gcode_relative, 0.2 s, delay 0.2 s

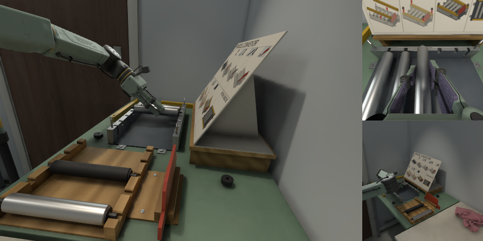R 779 194 68, 75 3 -66, 4 -100 -1, 29. Base. Camera 932 -431 268, -10 93 -36, 99 13 7

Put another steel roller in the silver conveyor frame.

G91 G1 X0.6 Y0.4 Z-5.6 A0.0 B0.0 C0.0 S18.2
